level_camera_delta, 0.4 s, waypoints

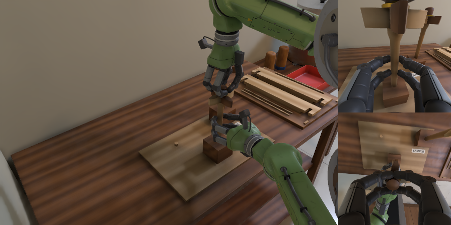R 131 433 681, 0 100 0, 73 0 68, 0, tips 19 -9 131, 18 5 131, -18 8 130, -18 -14 130. L 131 540 673, -41 21 89, 91 0 42, 12, tips 19 13 146, 18 -14 146, -18 -14 146, -18 14 146. Base. Camera 1466, -3 59 81, 100 5 0

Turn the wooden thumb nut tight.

R499499500500406500518t500492500i500511500m500508500r500497501 L500500500500500500488t500489495i500512495m500511496r500490497 B500500500
